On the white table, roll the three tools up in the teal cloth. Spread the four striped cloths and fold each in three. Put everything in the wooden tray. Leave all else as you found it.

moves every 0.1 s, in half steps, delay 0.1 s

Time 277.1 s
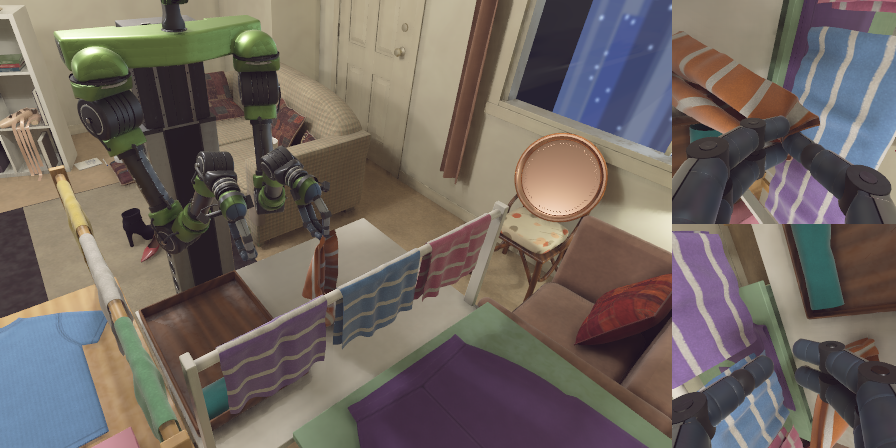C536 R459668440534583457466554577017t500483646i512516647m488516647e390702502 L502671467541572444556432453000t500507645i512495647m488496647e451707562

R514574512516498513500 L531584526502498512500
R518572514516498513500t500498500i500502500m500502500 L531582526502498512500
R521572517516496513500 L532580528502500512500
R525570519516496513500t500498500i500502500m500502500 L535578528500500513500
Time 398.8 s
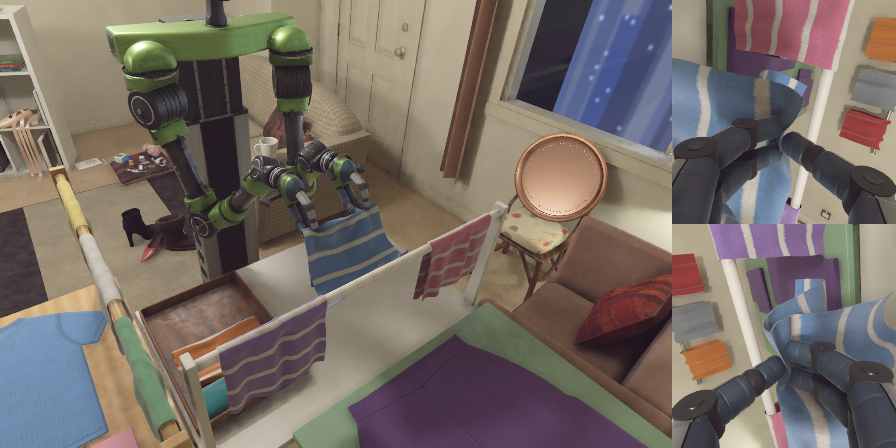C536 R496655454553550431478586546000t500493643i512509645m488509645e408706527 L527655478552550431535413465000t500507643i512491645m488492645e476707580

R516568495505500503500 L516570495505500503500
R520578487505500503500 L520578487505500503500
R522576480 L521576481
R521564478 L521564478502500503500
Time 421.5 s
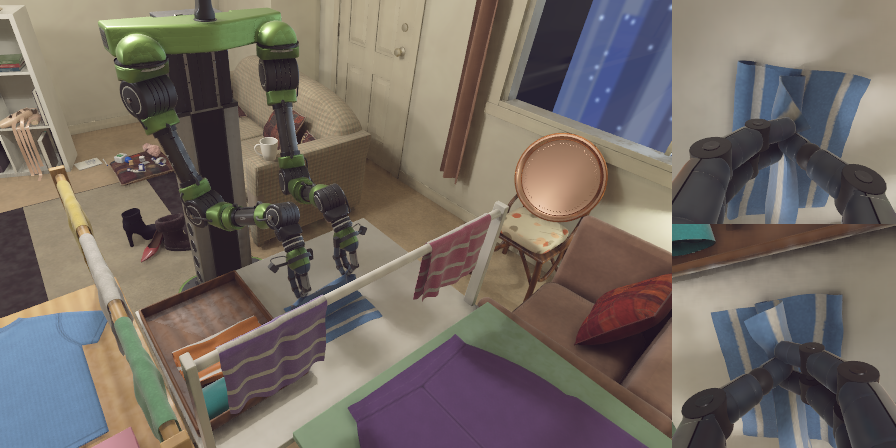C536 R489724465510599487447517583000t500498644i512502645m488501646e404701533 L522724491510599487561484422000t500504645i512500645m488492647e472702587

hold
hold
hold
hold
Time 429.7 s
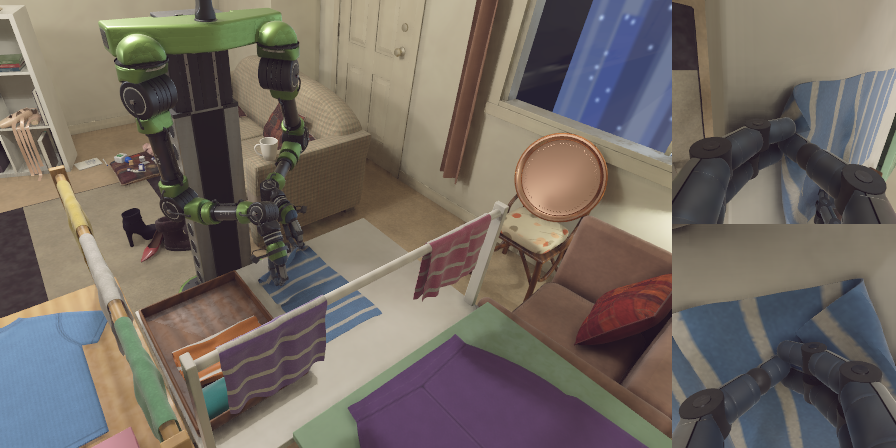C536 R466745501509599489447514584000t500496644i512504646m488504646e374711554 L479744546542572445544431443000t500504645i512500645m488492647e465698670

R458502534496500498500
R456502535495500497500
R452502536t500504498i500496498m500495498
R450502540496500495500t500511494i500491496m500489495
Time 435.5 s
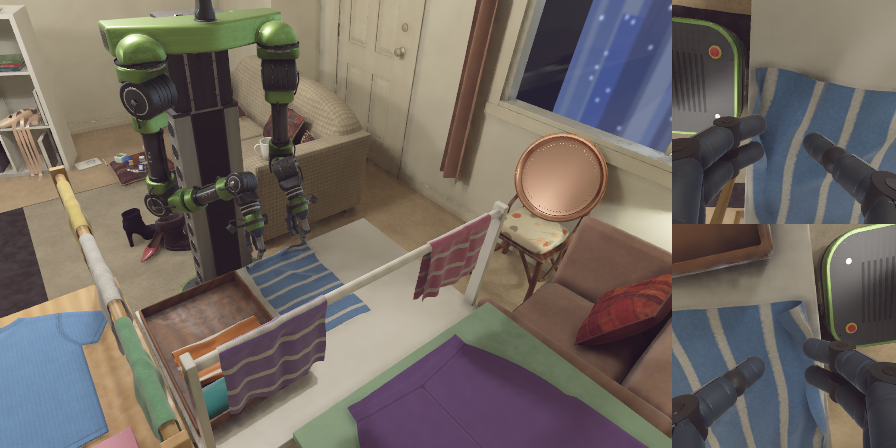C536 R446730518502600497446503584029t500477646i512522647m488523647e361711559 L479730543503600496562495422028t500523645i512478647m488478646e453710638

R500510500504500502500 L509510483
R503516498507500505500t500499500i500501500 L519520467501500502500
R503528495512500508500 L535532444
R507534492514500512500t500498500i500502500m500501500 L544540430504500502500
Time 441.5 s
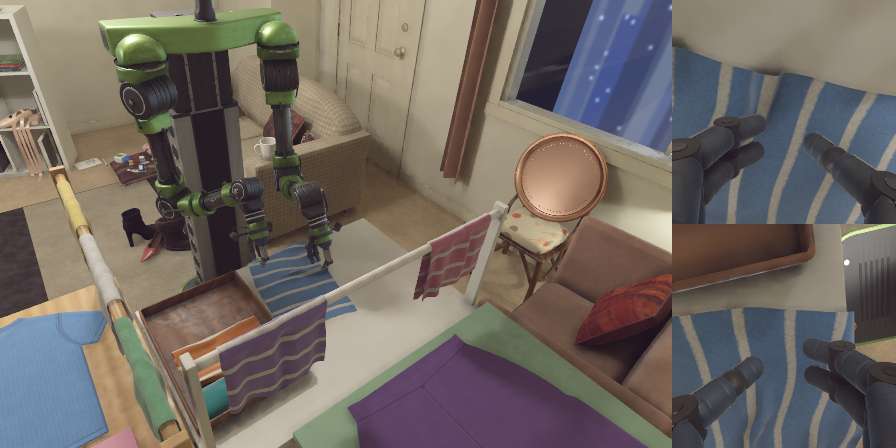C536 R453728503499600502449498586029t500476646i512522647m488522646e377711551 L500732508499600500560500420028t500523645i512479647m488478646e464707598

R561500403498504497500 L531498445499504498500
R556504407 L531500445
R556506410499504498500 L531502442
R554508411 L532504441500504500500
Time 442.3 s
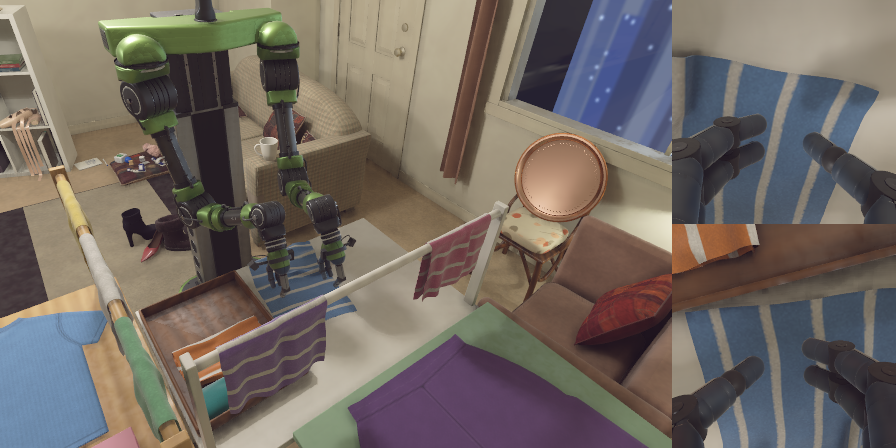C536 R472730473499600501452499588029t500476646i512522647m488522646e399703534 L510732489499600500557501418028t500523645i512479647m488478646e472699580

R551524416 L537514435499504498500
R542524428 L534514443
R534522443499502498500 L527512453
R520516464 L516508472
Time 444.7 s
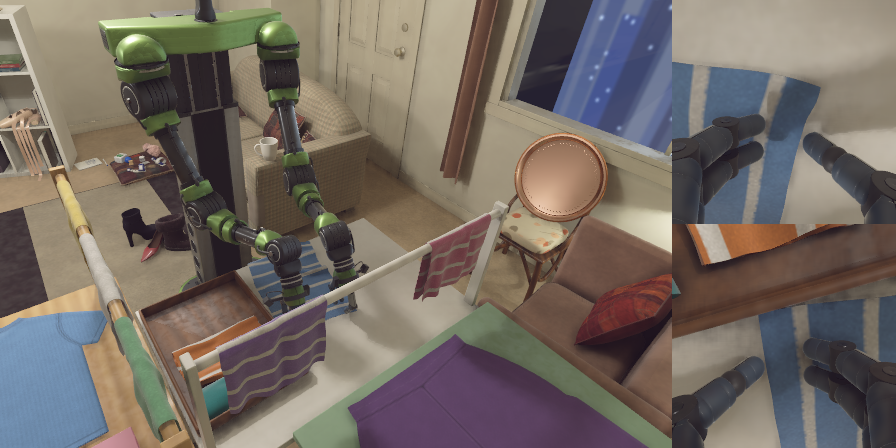C536 R482744456498600503454496589029t500476646i512523647m488522646e408696524 L518744475498600503555504416028t500523645i512478647m488477646e477691569

R498518501 L500518503
R500512503 L500514503
R500508503
L498506501
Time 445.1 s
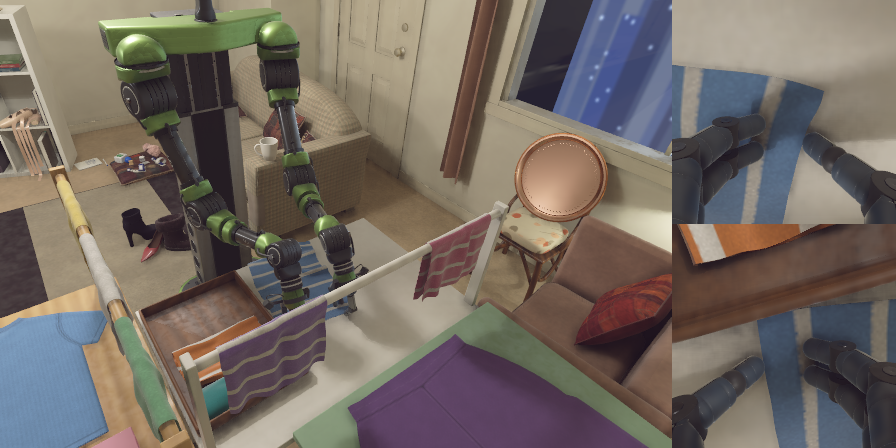C536 R482746456498600503454497589029t500476645i512523647m488522646e408696524 L518746475498600503555504416028t500523645i512478647m488477646e477691569

Lt500501501
hold
Lt500502501
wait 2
Rt500505500i500495500m500495500 Lt500496500i500505500m500504500
hold
Rt500505500i500495500m500495500 Lt500496500i500505500m500504500
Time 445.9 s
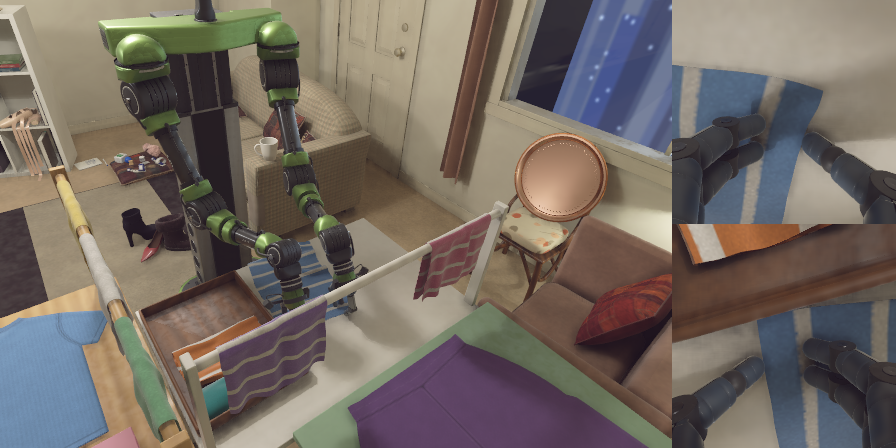C536 R482746456499600502454497589025t500478646i512521647m488520646e408696524 L518746475498600503555503416025t500521645i512480647m488479646e477691569

Rt500505500i500495500m500495500 Lt500496500i500505500m500504500
Rt500505500i500495500m500495500 Lt500496500i500505500m500504500
Rt500505500i500495500m500495500 Lt500496500i500505500m500504500
Rt500505500i500495500m500495500 Lt500496500i500505500m500504500
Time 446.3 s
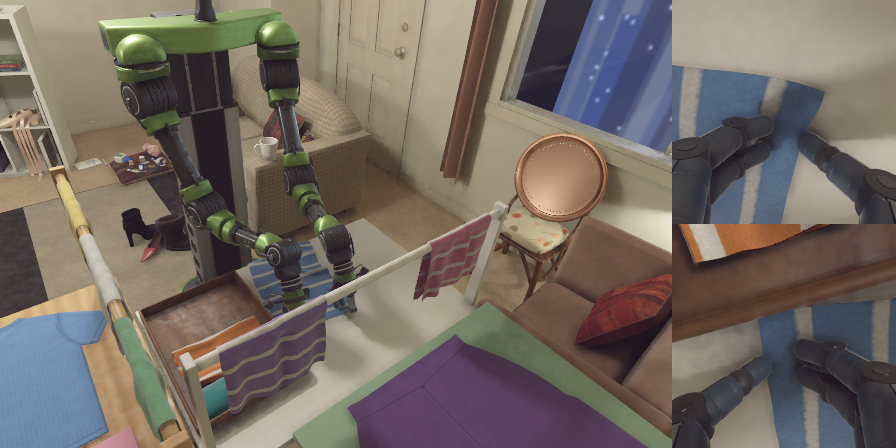C536 R482746456499600503454497589014t500484645i512515647m488514647e408696525 L518746475498600503555503416016t500517645i512485647m488484646e477691569

R498506501t500505500i500495500m500495500 Lt500496500i500505500m500504500
Rt500505500i500495500m500495500 Lt500496500i500505500m500504500
Rt500505500i500494500m500495500 Lt500496500i500505500m500504500
Rt500505500i500494500m500495500 Lt500496500i500505500m500504500
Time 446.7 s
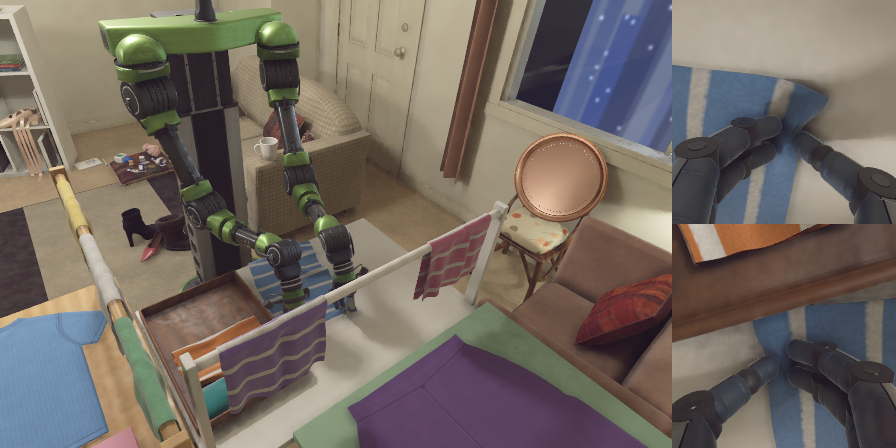C536 R482746456499600503454497589004t500489646i512510647m488509647e408696524 L518746475498600503555503416007t500513645i512491647m488488646e477691569

Rt500505500i500494500m500495500 Lt500496500i500505500m500504500
Rt500501499i500498499m500494499 Lt500496500i500505500m500504500
Rt500502499i500497499m500495499 Lt500496500i500506500m500504500
Rt500510496i500491496m500491496 Lt500495500i500501499m500505500
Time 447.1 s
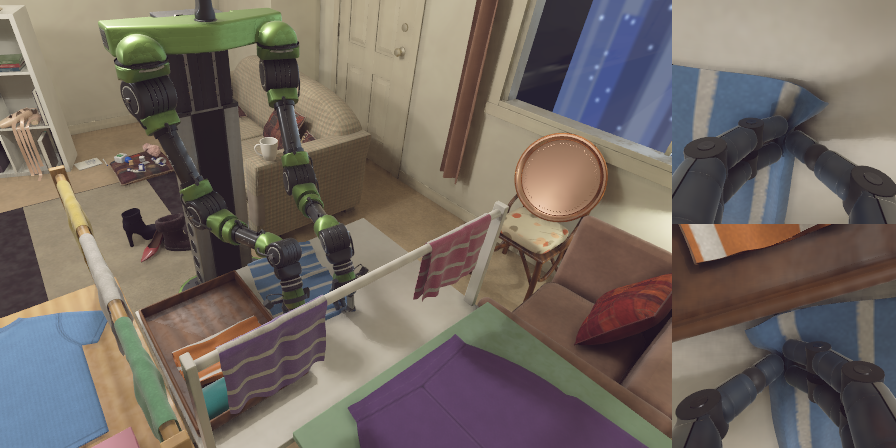C536 R482746456499600503454497589000t500490646i512508648m488507648e408696524 L518746475498600503555503416000t500509645i512494647m488492647e477691569

Rt500518492i500485493m500486493 Lt500495500m500505500
Rt500523488i500481490m500482490 Lt500499499m500506499
Lt500496498i500505498m500504498
Rt500522488 Lt500488494i500512495m500510495
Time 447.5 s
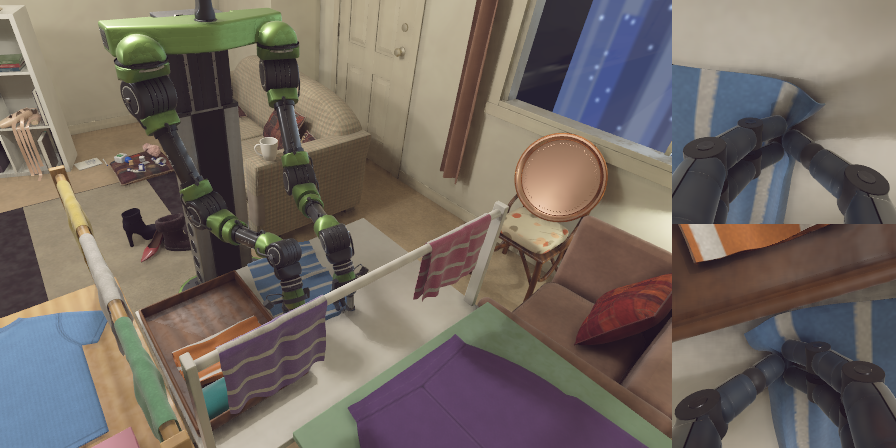C536 R482746456499600503454497589000t500492645i512505646m488506647e408696524 L518746475498600503555504416000t500508646i512494647m488494647e477691569

Ri500483492 Lt500480489i500517492m500515492
Lt500478488i500518491m500517491
hold
Lm500516492
hold
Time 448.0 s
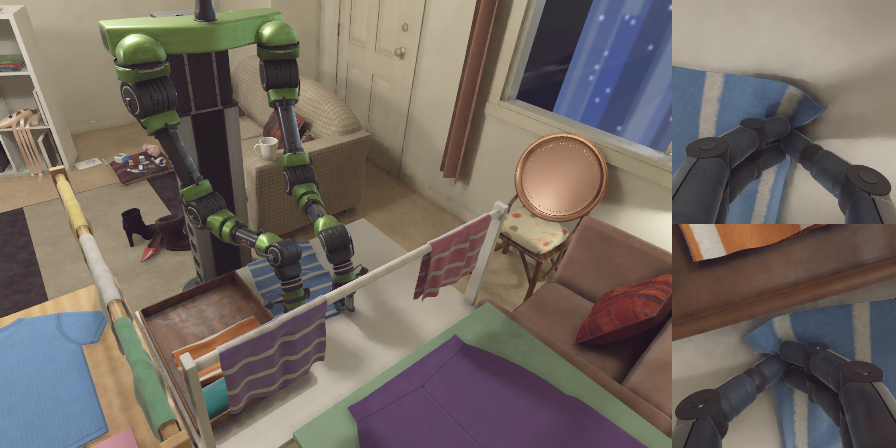C536 R483746456499600503454497589000t500492645i512505646m488507647e408696524 L518746475498600503555503416000t500506645i512495646m488495646e477691569

hold
R500502500 L502502503500498500500
R504498499 L507498502
R512494496500498500500 L513492500
R518488494 L519486498500498500500
R525486490500496500500 L526484497500496500500
R530486489 L529486498
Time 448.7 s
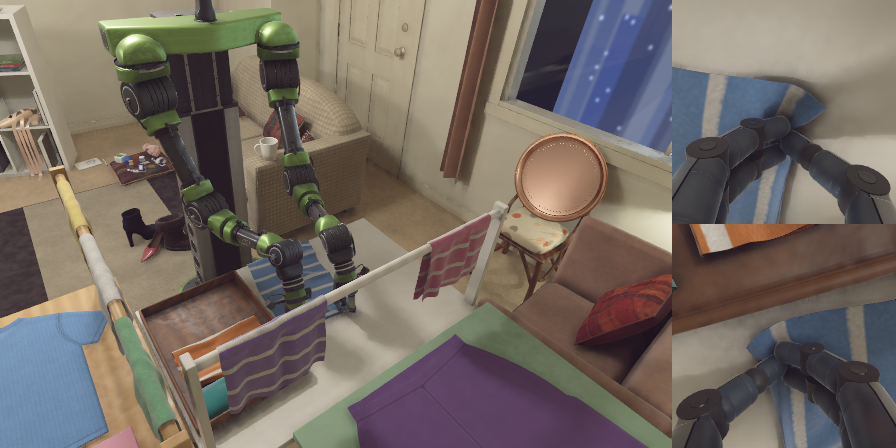C536 R485745455498600503453496588000t500494645i512499644m488506647e410695523 L520745475498600503556504417000t500506645i512496646m488495646e478690568

R536490487500496503500 L533490497500494500500
R542492485501496502500 L539494497500494500500
R548496483501494502500 L543496496501492502500
R549496481 L545496495503492500500
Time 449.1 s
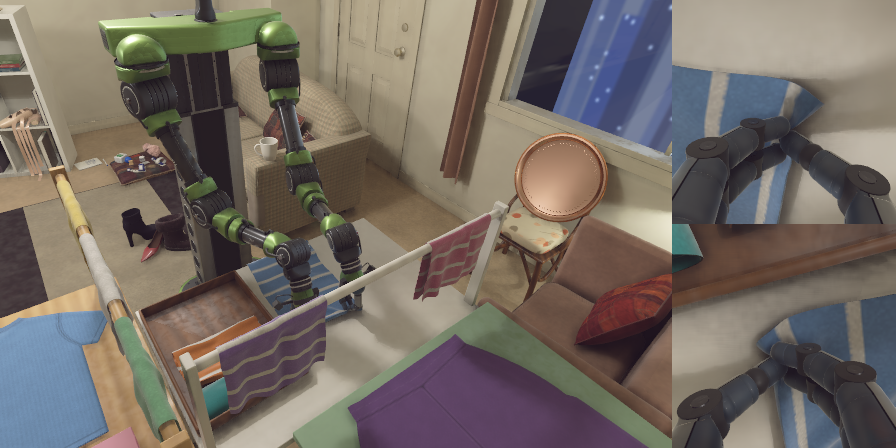C536 R491743453498600504451495587000t500494645i512499644m488506647e416689519 L525743474497600503558504419000t500506645i512496646m488496646e481687566

R548496480500494500500 L543498496503492500500
R545496480500494500500 L542498495502492499500
R542498479 L538500493
R539500479501496502500 L535500490500496500500
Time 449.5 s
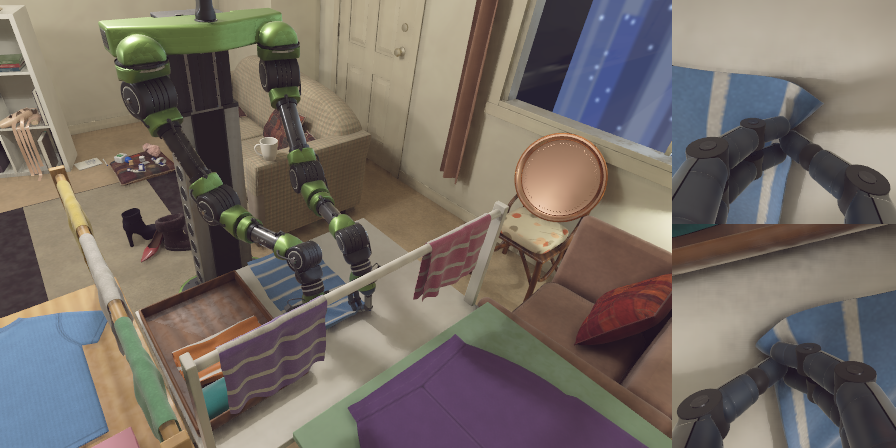C536 R499743451497600505448495586000t500494645i512499644m488506647e423682515 L532743473497600504561505421000t500506645i512496646m488496646e485682562

R535502477 L533502490501496502500
R533502477501498502500 L530502489
R525502480 L524504491501498502500
R519502485500498500500 L518504494
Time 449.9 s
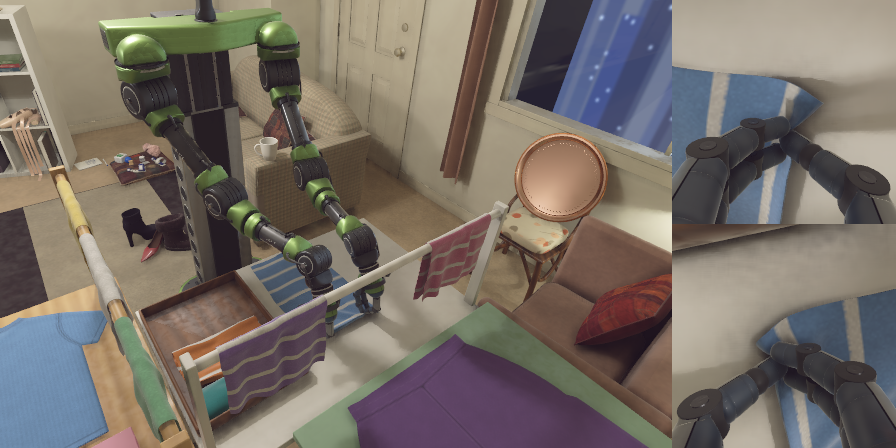C536 R505743447496600506447493585000t500494645i512499644m488506647e430671510 L537743471496600505563506423000t500506645i512496646m488496646e489677559

hold
hold
hold
L500500503502498499500
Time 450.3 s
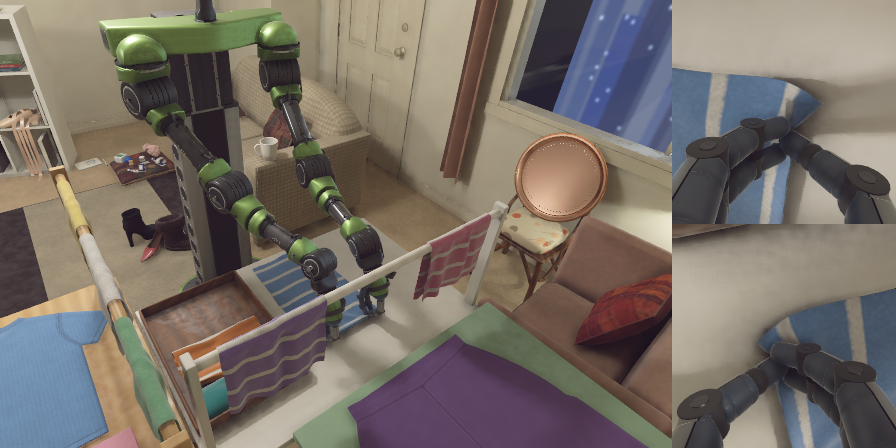C536 R507744446496600506447493584000t500494645i512499644m488506647e432666508 L539743470495600505563507423000t500506645i512496646m488496646e490674557

hold
hold
L500502503500500500500
hold
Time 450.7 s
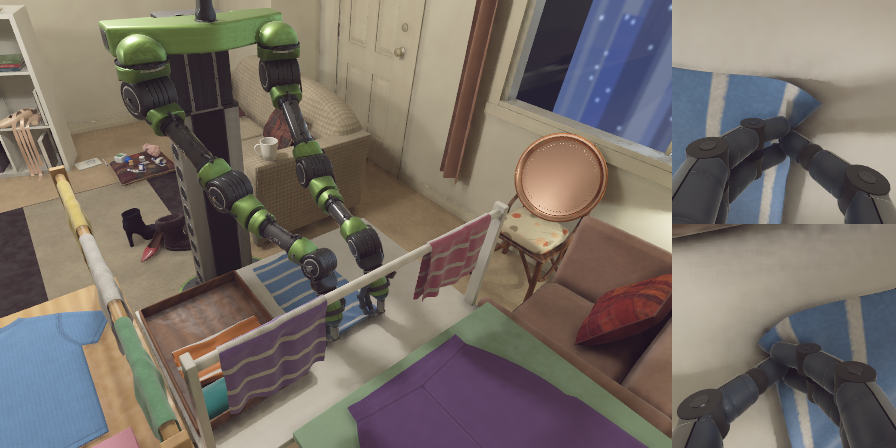C536 R507744446496600506447493584000t500494645i512499644m488506647e432666508 L539743470495600505563507423000t500506645i512496646m488496646e490674557

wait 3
R496500498t500519489i500490494
R498500497t500513493i500495497m500488494 L500500500t500486493i500511494m500510495
Rt500503498i500504500m500496498 L500500500499500498500t500497498i500502498m500502499
Rt500492501i500514502m500507500 Lt500508500i500491500m500491500
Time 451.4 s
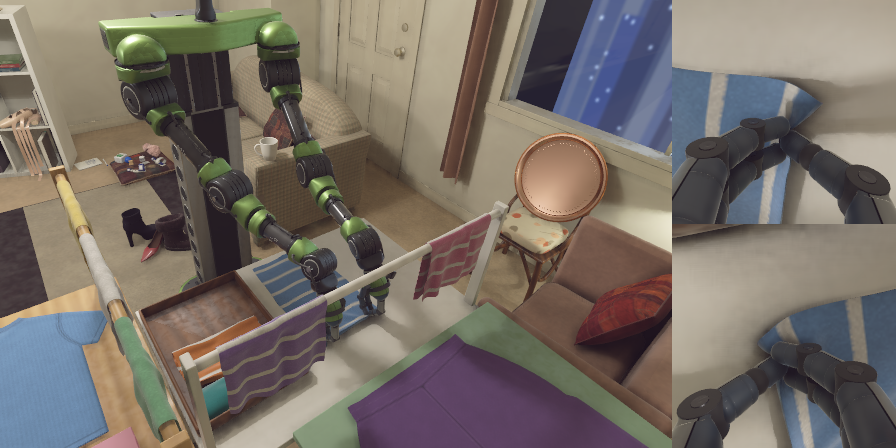C536 R507744445496600506446493584000t500494644i512501645m488507647e433665508 L539743470496600505563507423000t500506645i512495646m488495646e491674557

R497498500499500498500t500494501i500509502m500504500 Lt500506501i500495500m500494501
Rt500488501i500513502m500510500 L498502501t500512501i500488500m500489500
Rt500495501i500505501m500505500 L498502501499500498500t500505501i500495501m500495501
R498498501497500500500t500493500i500508500m500508500 Lt500507500i500492500m500493500
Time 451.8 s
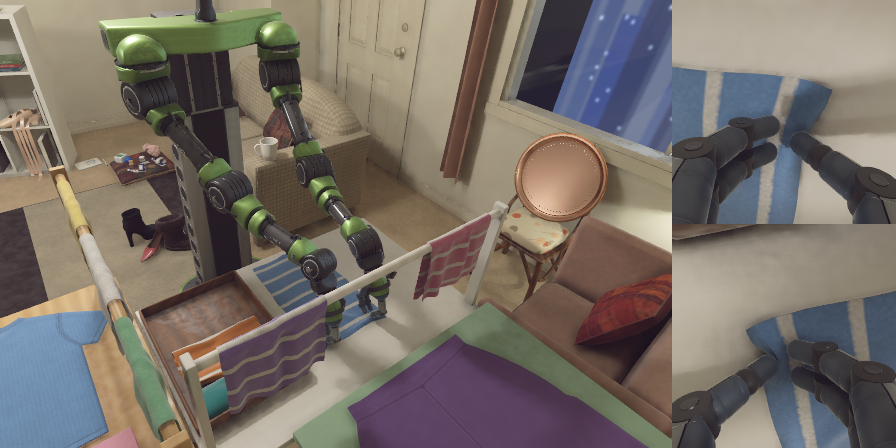C536 R507743445497600505446494584013t500484645i512514647m488514646e432666508 L540743470496600505563506423014t500516646i512485646m488486646e490674557

Rt500497500i500504500m500504500 L498500501i500496500
R497494502497500500500t500494500i500507500m500506500 L497494502497500500500t500506500i500494500m500494500
R497490502498500497500t500497500i500504500 L495488504
R495482504498500497500t500494500i500506500m500506500 L495482504496500498500t500505500i500495500m500494500
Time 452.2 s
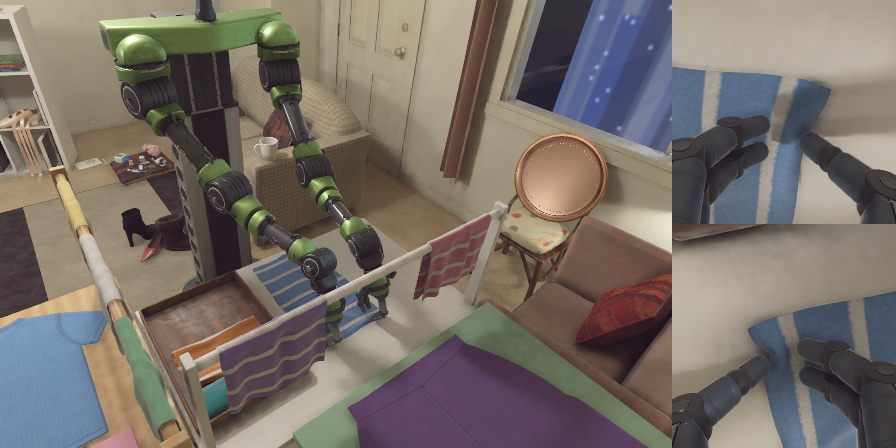C536 R507743445497600504446495584025t500479646i512520647m488520647e431668509 L539743470497600504564505423025t500522646i512479647m488480647e490675558

R495476507498500497500t500497500i500504500m500504500 L495476504m500496500
R495472507496500498500t500495500i500506500m500505500 L495474507496500495500t500505500i500495500m500495500
R493474508495500497500i500504500 L493472508496500495500
R493476508495500497500t500496500i500504500m500504500 L493476508495500497500t500503500i500496500m500496500
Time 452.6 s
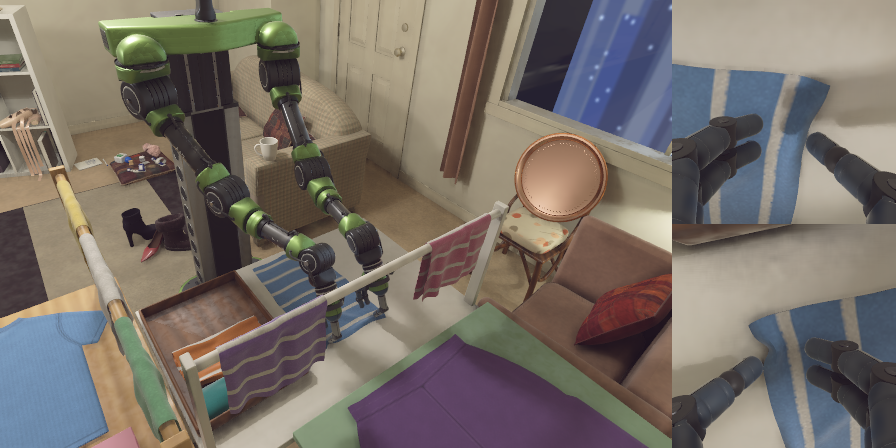C536 R507739446498600502446498584035t500473646i512526647m488525647e429673511 L539739471499600502564502423036t500527646i512474647m488474647e488679560

R493480508 L493480508496500498500t500502500
R495488507
R497494505499500498500 L498494504499500498500
hold
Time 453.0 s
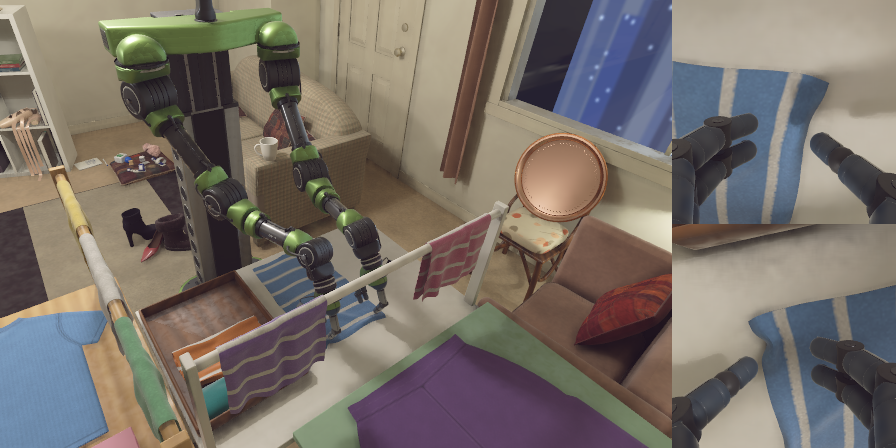C536 R506736446500600500446500584040t500471646i512528647m488528647e427676513 L538736471500600500564500423040t500529646i512472647m488472647e487681562

hold
R498500501
hold
R500506500 L498506501
R503514500501500502500 L502514499501500502500
R507526502 L505526496
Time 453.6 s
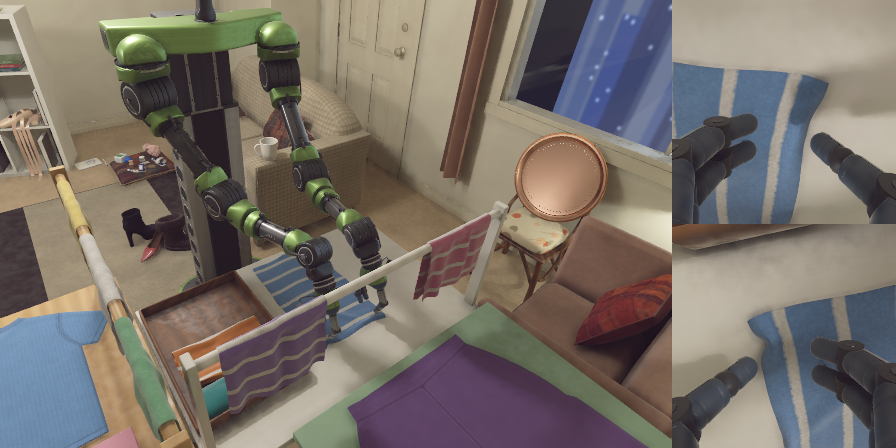C536 R506736447500600500446500584040t500471646i512528647m488528647e427677513 L538737471500600500564500423040t500529646i512472647m488472647e487681562

R508536504502500503500 L509536495502500503500
R508540504 L508540497
R507538502503500500500 L506538498503500500500
R502532503 L503532500
